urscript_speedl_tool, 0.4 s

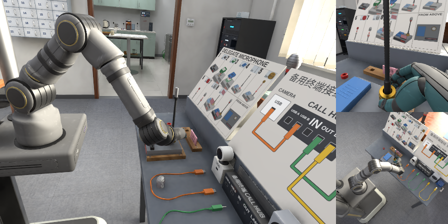R 49 400 642, -17 71 68, 95 -6 29, 25, tips 13 20 105, 20 57 105, 6 58 105. Base. Camera 1266, 3 42 91, 100 -8 0

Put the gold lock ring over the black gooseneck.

speedl(in_tool([0.001, -0.004, 0.000, -0.91, -0.06, 0.94]), a=5)
rq_move(224)
set_thumb([0.000, -0.003, 0.002])
set_index([0.000, 0.000, 0.000])
set_middle([0.001, 0.003, 0.003])
set_base([0.000, 0.000, 0.000])
